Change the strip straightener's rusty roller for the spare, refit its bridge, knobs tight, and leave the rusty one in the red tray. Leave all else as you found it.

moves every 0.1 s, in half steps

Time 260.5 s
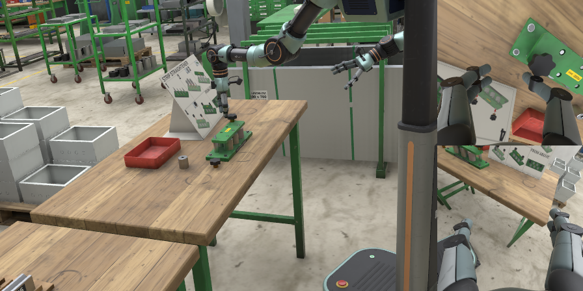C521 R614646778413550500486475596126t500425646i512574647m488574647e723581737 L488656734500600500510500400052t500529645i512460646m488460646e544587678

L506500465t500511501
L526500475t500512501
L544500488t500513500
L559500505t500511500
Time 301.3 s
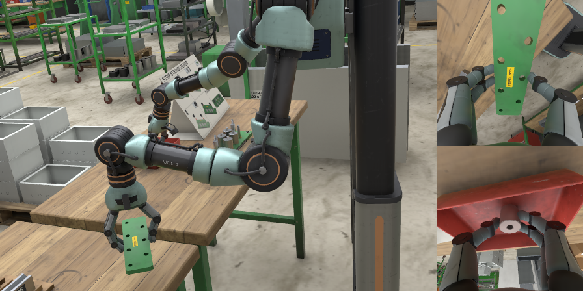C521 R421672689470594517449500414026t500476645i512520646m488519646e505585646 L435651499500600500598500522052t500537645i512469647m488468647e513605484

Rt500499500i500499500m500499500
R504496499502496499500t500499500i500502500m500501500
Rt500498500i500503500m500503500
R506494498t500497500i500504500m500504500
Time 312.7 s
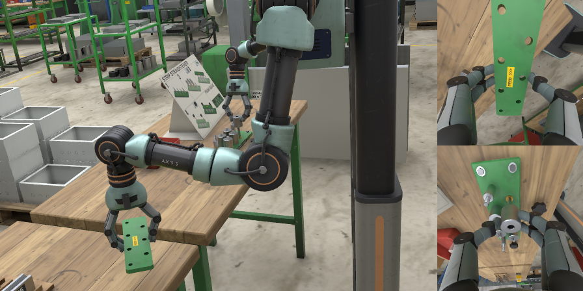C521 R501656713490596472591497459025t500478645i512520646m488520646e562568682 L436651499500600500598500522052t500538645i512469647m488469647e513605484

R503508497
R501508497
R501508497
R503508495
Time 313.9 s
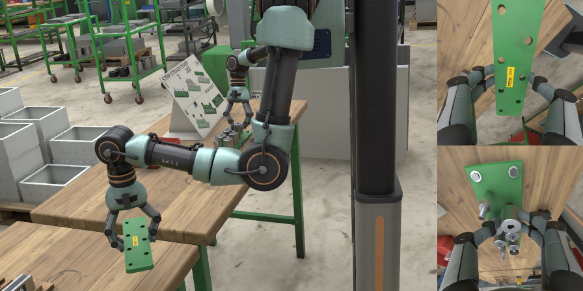C521 R501664713490596473591497459025t500478645i512520646m488520646e559574679 L436651499500600500598500522052t500538645i512469647m488469647e513605484

R501508496
R501508496
R501508496
R503508495
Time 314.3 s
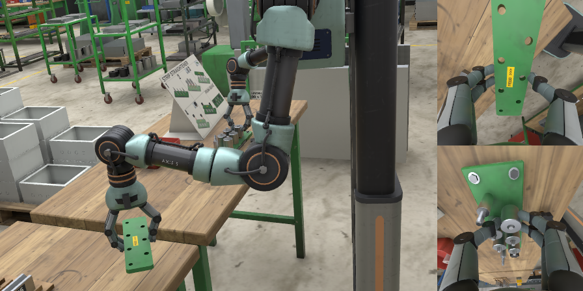C521 R501666713490596472591497459025t500478645i512520646m488520646e557575678 L436651499500600500598500522052t500538645i512469647m488469647e513605484

R501508496
R501510496
R501508496
R503504495
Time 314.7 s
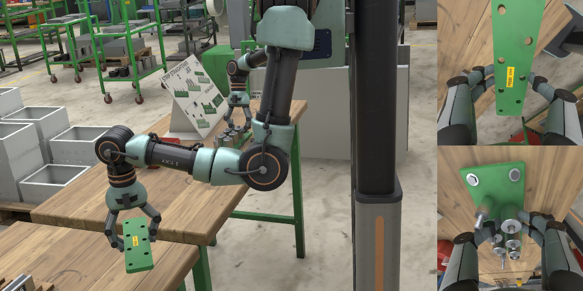C521 R501668713490596473591498459025t500478645i512520646m488521646e555577677 L436651499500600500598500522052t500538645i512469647m488469647e513605484

R503494497
hold
Ri500487495m500485495
hold
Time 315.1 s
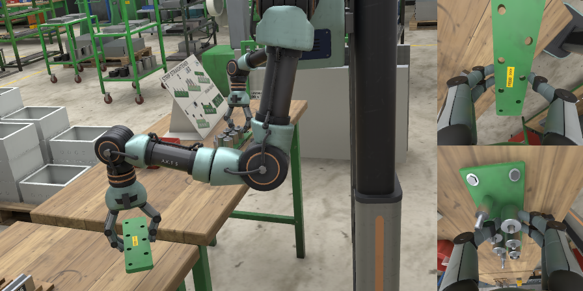C521 R501668713490596472591497459025t500478645i512520646m488521646e556577677 L435651499500600500598500522052t500538645i512469647m488469647e513605484

hold
hold
R501498496t500511496i500492497m500490497
R501498496498498501500t500502500i500499500m500498500
R503496495499496503500t500499500i500501500m500501500
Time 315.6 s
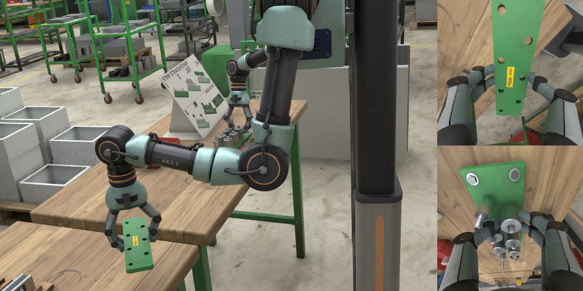C521 R501668713490595472592497460027t500477645i512521646m488521647e555577677 L436651499500600500598500522052t500538645i512469647m488469647e513605484

Rt500498500i500502500m500503500
R501496497501498502500t500497500i500503500m500504500
R501494497502498499500t500494500i500506500m500507500
R502480499t500493500i500508500m500507500
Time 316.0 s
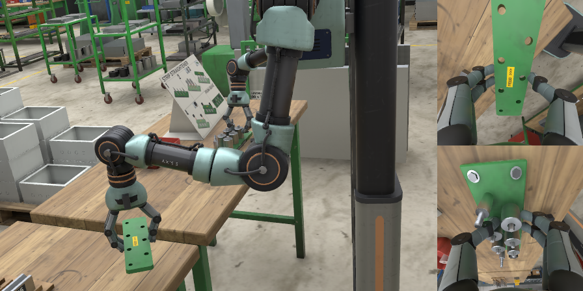C521 R500668713490595472592498461034t500474645i512525646m488525647e556577677 L436651499500600500598500522052t500538645i512469647m488469647e513605484

R504462499t500495500
R505434503501494504500i500503500
R503414501504482507500
R501430502511450513500
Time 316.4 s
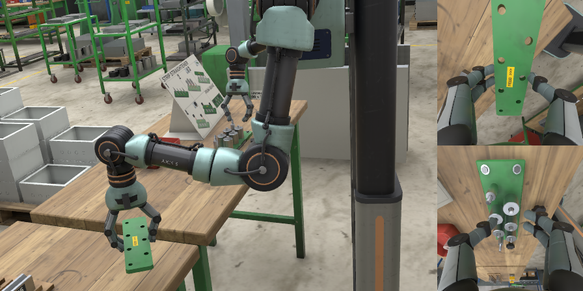C521 R500654713490596474595502470044t500469645i512531646m488530647e563567682 L436651499500600500598500522052t500538645i512469647m488469647e513605484

R499462503516418522500
R499486503517402526500
R497492505521400525500
R498492507522396522500
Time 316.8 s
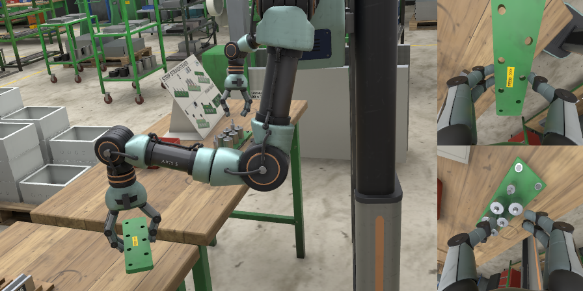C521 R499651714489597480591518539044t500469645i512531646m488530647e565561685 L435651499500600500598500522052t500538645i512469647m488469647e513605484

R500492506522396520500
R500490506522396520500
R501492504521396518500
R499490504522398516500
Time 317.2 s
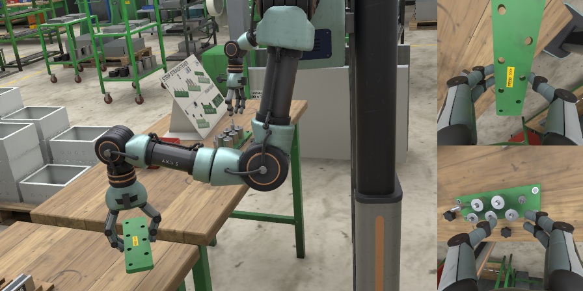C521 R499650716489598487537516592044t500469645i512531646m488530647e567557686 L436651499500600500598500522052t500538645i512469647m488469647e513605484

R499492504522396514500
R498492507523398511500
R497492505522396509500
R499490504523394507500
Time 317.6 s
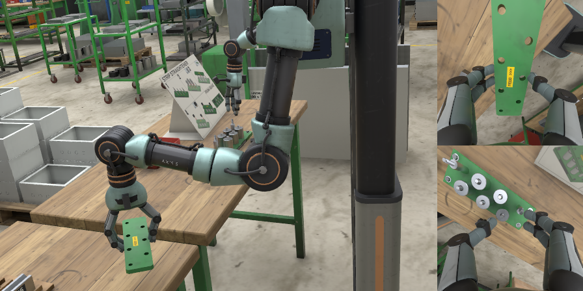C521 R498649718488599494465502594044t500469645i512531646m488530647e567554688 L436651499500600500598500522052t500538645i512469647m488469647e513605484

R499490504523396505500
R500492506523394505500
R499492504522396503500
R500490506523396501500
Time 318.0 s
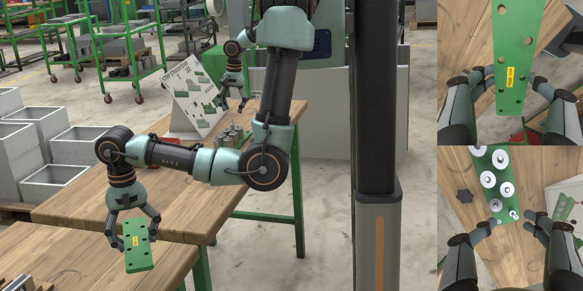C521 R497648719487599501411488544044t500469645i512531646m488530647e567550689 L436651499500600500598500522052t500538645i512469647m488469647e513605484

R499490504525396498500
R499492504524394496500
R499492504523396494500
R499492504525396492500
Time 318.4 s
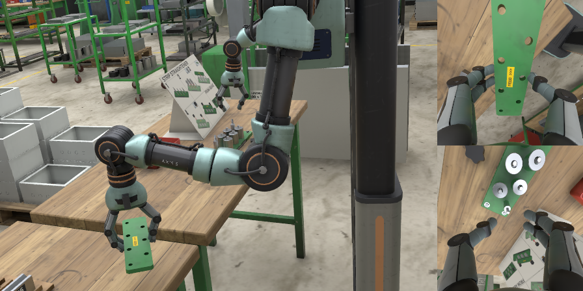C521 R496647721487599508405490469044t500469645i512531646m488530647e567547690 L436651499500600500598500522052t500538645i512469647m488469647e513605484

R500490506525396492500
R499490504524398490500
R499492504525398487500
R499492504525396485500
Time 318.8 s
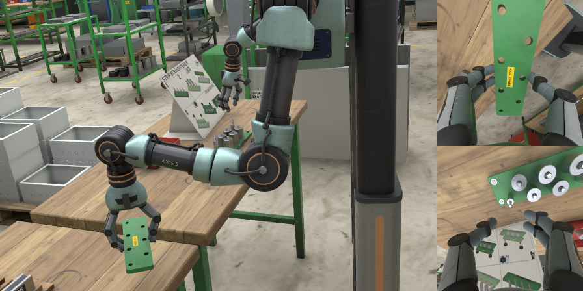C521 R495646722486598516450507414044t500469645i512531646m488530647e566544691 L436651499500600500598500522052t500538645i512469647m488469647e513605484

R500490506524396484500
R500490506525396481500
R499490504527398478500
R499492504526398477500
